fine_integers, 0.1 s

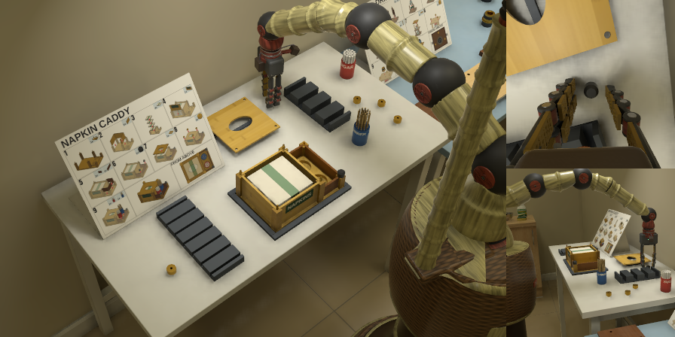R 801 214 29, 1 0 -100, 100 3 1, 44. Base. Camera -621 863 1447, 61 -25 -75, -38 -92 0
80128,21364,2923,21778,22542,81,4394,0,0,0

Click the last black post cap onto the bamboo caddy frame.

80281,21516,2356,21780,22468,141,4391,4,0,2
